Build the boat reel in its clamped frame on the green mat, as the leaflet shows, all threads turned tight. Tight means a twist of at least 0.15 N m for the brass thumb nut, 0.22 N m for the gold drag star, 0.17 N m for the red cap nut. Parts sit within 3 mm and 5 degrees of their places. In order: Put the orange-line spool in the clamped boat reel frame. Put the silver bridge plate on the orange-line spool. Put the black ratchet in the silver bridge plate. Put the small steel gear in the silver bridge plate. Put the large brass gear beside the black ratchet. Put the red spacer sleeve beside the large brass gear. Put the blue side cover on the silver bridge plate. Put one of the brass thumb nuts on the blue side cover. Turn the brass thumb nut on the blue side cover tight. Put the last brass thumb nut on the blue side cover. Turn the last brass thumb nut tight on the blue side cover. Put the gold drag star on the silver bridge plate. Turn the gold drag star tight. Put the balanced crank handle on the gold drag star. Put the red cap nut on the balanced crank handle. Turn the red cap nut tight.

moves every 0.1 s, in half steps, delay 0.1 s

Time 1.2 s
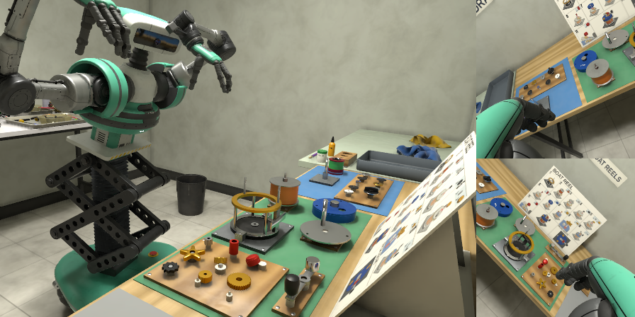C515 R429494440500600500594500467096t515488623i521606624m504606625r487607622l472604602e366518456 L476515533500600500406500533096t515512623i521394624m504394625r487393622l472396602e482479621

hold
B502497498
B507490495
B513479489
B519469484
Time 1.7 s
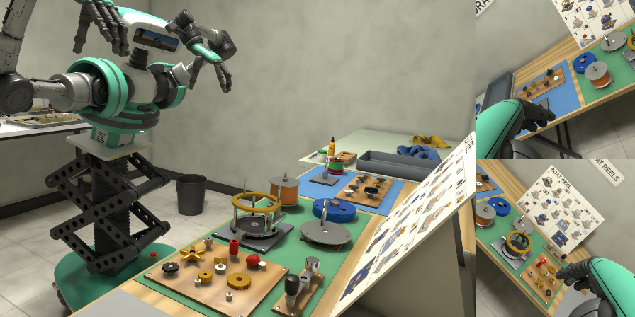C515 R428493438500600500594500466096t515488623i521606624m504606625r487607622l472604602e365518454 L476514530500600499406501534096t515512623i521394624m504394625r487393622l472396602e483479619

B525460479
B529454476
B531449474
B532446472
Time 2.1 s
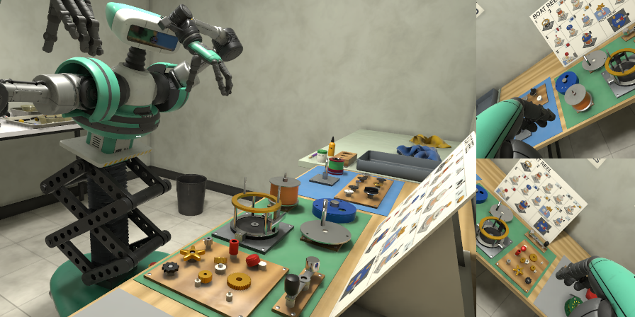C515 R422494413500600500592500460096t515488623i521606624m504606625r487607622l472604602e361518437 L477515502500600499409500541096t515512623i521394624m504394625r487393622l472396602e489479594

B533445472
B532447472
B530451474
B527457477
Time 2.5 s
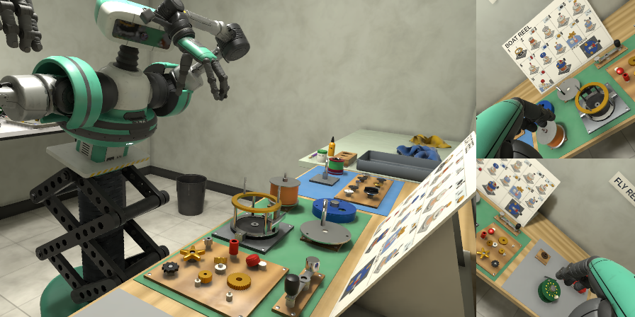C515 R412494383500600500588500452096t515488623i521606624m504606625r487607622l472604602e354518412 L475515467500600500412500548096t515512623i521394624m504394625r487393622l472396602e494479557

B522465482
L500498506 B516473486
B511483491
hold
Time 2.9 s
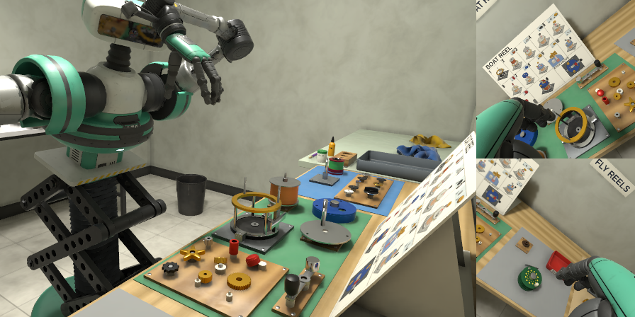C515 R405494365500600501585500448096t515488623i521606624m504606625r487607622l472604602e347518395 L472515445500600500415500553096t515512623i521394624m504394625r487393622l472396602e496479532

R501494509
hold
hold
hold
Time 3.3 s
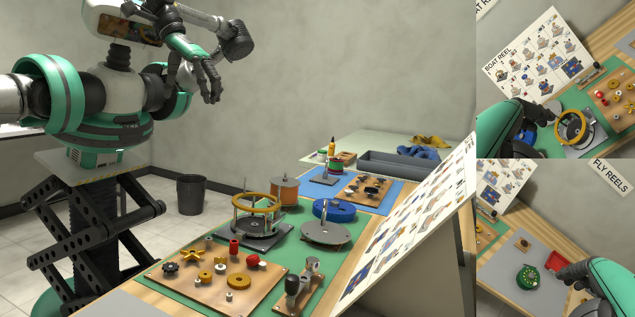C515 R405493366500600500585500447096t515488623i521606624m504606625r487607622l472604602e347518394 L472515446500600499415500553096t515512623i521394624m504394625r487393622l472396602e496479530

hold
hold
hold
R499500502 L499500502
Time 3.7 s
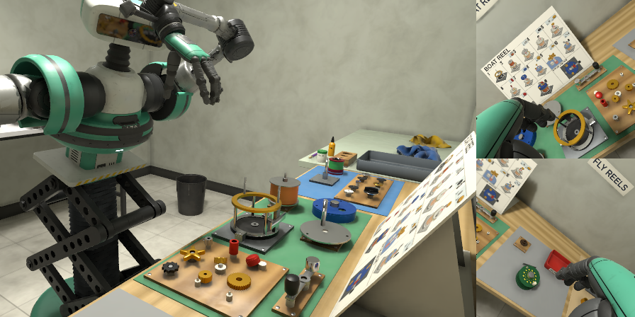C515 R405494365500600500585500447096t515488623i521606624m504606625r487607622l472604602e347518394 L472515445500600500415500553096t515512623i521394624m504394625r487393622l472396602e496479530

R503514499e503512497 L501514498e520544480
R501524498499500497500e506530496 L503534497501500503500e536594460
R503536497500500496500e506548496 L506550496e540618451
R501546498502498494500e503558497 L505552498e532616450
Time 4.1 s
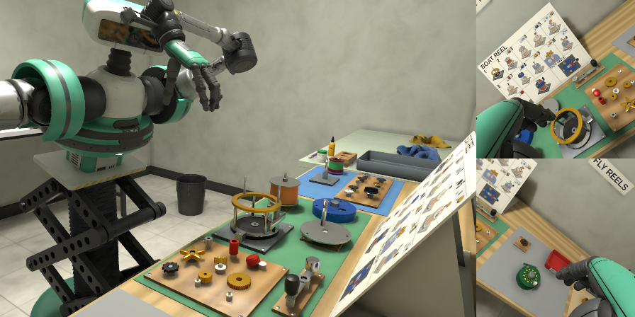C515 R405498365502600500585499447096t515488623i521606624m504606625r487607622l472604602e347522393 L472520445499600500415499553096t515512623i521394624m504394625r487393622l472396602e500488526

R494536500500500494500e503550499 L500538500e521586461
R490522503e505536498 L495524502e512552475
R492508505494502498500e508526495 L494516504e508530486
R501512503495502502500e511520494 L497514503e503520493
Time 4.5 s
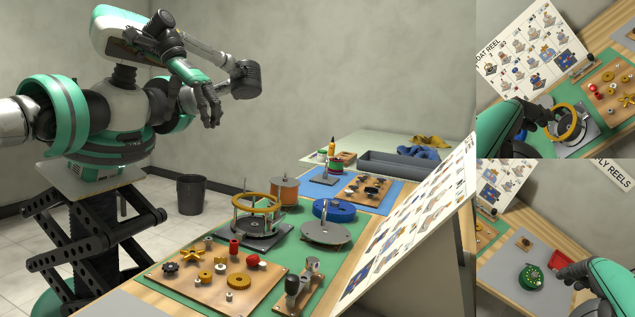C515 R405505364505600500585495448096t515488623i521606624m504606625r487607622l472604602e348532393 L472528445499600500415499553096t515512623i521394624m504394625r487393622l472396602e505508518

R521538491504500517500e513514494 L497504503499500497500e498512493
R521536489509500516500e508502497 L497494501e497504497
Re504500501 L497496501500500500500e497500501
Re500500500
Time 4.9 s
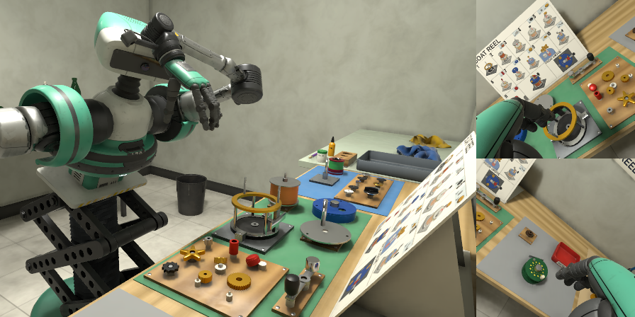C515 R408511363498600502585503447096t515488623i521606624m504606625r487607622l472604602e350535392 L472529445500600499415501553096t515512623i521394624m504394625r487393622l472396602e506511516

Re500500500
Re494498504
Re494498504
hold
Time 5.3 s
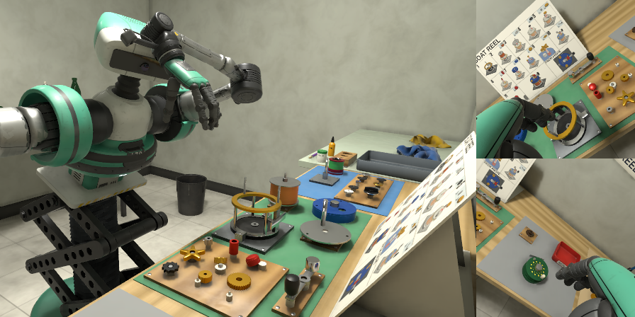C515 R407511363498600502585503447096t515488623i521606624m504606625r487607622l472604602e350534392 L472529445500600499415500553096t515512623i521394624m504394625r487393622l472396602e506510516

L499500502
R501502498
R500504494500502500500
R499506491e501506498
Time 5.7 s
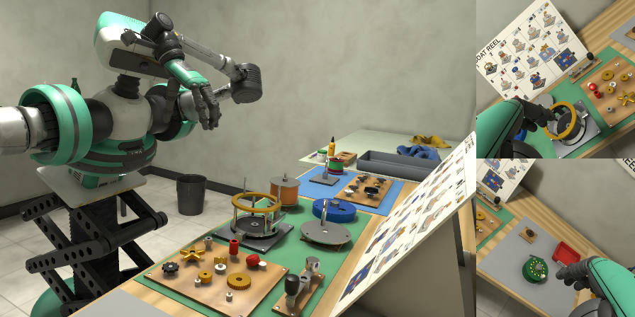C515 R407511363498600502585503447096t515488623i521606624m504606625r487607622l472604602e349534392 L472529445500600499415500553096t515512623i521394624m504394625r487393622l472396602e506510516

R500510489501504498500e499508497
R501514487503506499500e497510501
R499516485503506499500e493508502
R498520482503504499500e493510502
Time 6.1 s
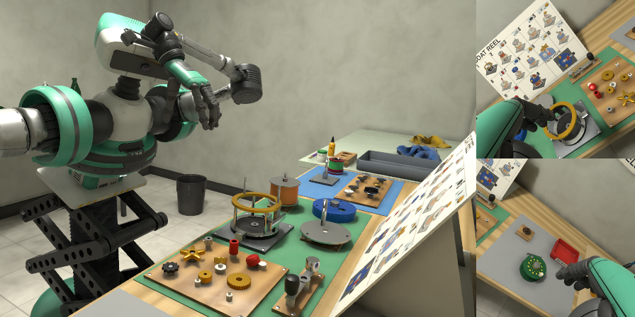C515 R408514360499600503583503444096t515488623i521606624m504606625r487607622l472604602e349536392 L472529445500600499415500553096t515512623i521394624m504394625r487393622l472396602e506511516

R500522478503504499500e496512500
R502528477503506499500e496516500
R505532476503506499500e497520501 Le501502496
R507534475503506497500
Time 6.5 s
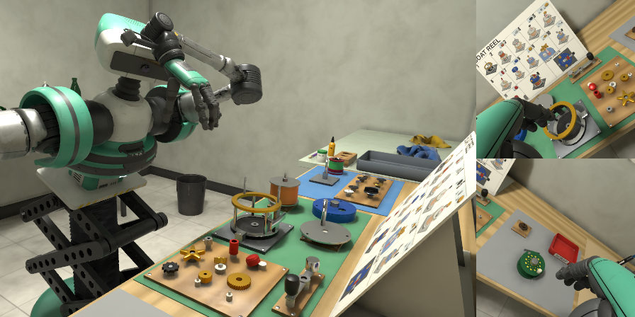C515 R408519355500600505581503441096t515488623i521606624m504606625r487607622l472604602e348538393 L472529445500600499415500553096t515512623i521394624m504394625r487393622l472396602e506511516

R510538474503504497500
R512544475505504498500
R517546477505504498500
R524548477506502496500
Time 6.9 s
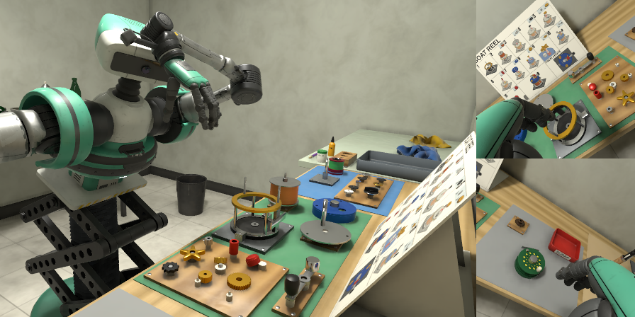C515 R410528350502600509579504438096t515488623i521606624m504606625r487607622l472604602e346542394 L472529445500600499415500553096t515512623i521394624m504394625r487393622l472396602e506511516

R529552479 L500500500
R535552481503498497500e541558481 Le501500498
R542552486503496497500e552566475
R565560486504492495500e559564473
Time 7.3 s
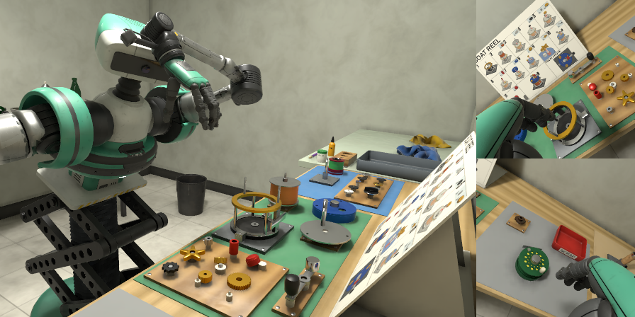C515 R415537346504599512578504438096t515488623i521606624m504606625r487607622l472604602e346545395 L472529445500600499415500553096t515512623i521394624m504394625r487393622l472396602e506511516

R589572491505488498500e561556474
R600572495503486497500e558544477
R595558502501486498500e549534482
R579542511499488497500e541524488
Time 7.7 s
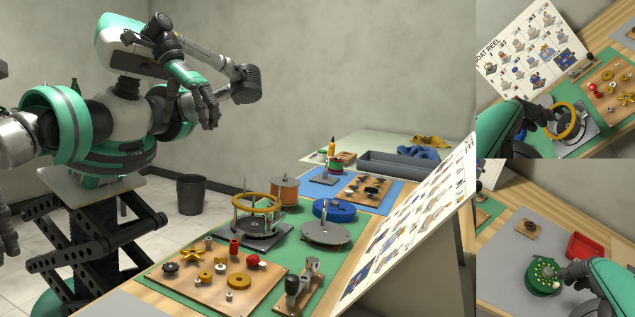C515 R430550344504599515582505443096t515488623i521606624m504606625r487607622l472604602e355555390 L472529445500600500415500553096t515512623i521394624m504394625r487393622l472396602e506511516

R572534514499488497500e538520489
R573528517496486499500e538514489
R574526520496486499500e540512490
R575520522494488498500e538506489
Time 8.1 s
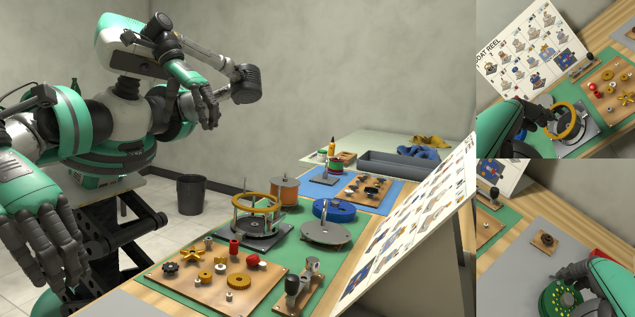C515 R445558347503599514587504451096t515488623i521606624m504606625r487607622l472604602e364558388 L472529445500600500415500553096t515512623i521394624m504394625r487393622l472396602e506511516

R570516524494488500500e538502491
R565514525494486500500e535500492
R559508525492488499500e531496492
R555508525492488499500e529496492
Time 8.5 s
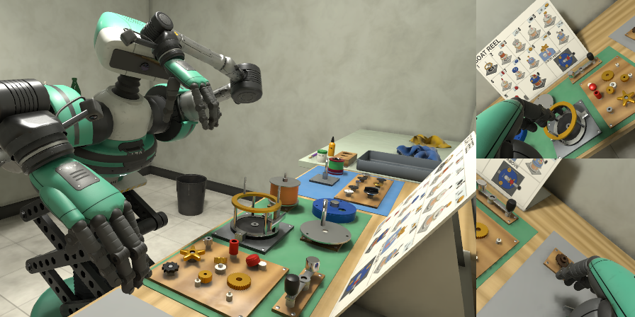C515 R460561351502600509592502460096t515488623i521606624m504606625r487607622l472604602e372559385 L472529445500600499415500553096t515512623i521394624m504394625r487393622l472396602e506510516

R549504523494490500500e526494493
R543502521494492500500e524492494
R536502518494492500500e521490495
R528502515494492500500e516494498
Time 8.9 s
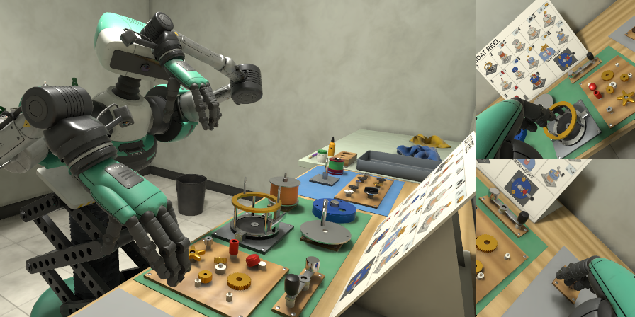C515 R471563356501600504594501467096t515488623i521606624m504606625r487607622l472604602e379557384 L472529445500600499415500553096t515512623i521394624m504394625r487393622l472396602e506511516

R523500513494494500500e511494498
R517500511496496500500e510494497
R512498507
R505498504
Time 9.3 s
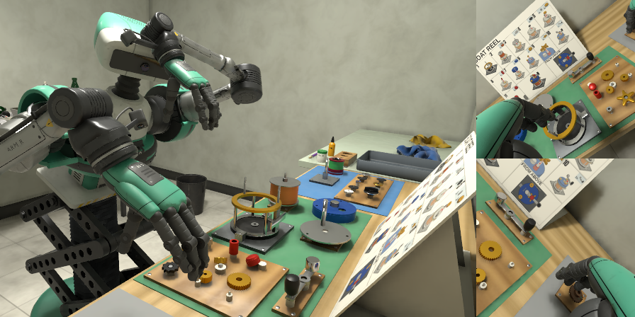C515 R475563358500600500596500470096t515488623i521606624m504606625r487607622l472604602e382556383 L472529445500600499415500553096t515512623i521394624m504394625r487393622l472396602e506511516

hold
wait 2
R500500500
hold
Ri501500500m501500500r500484501l500495502
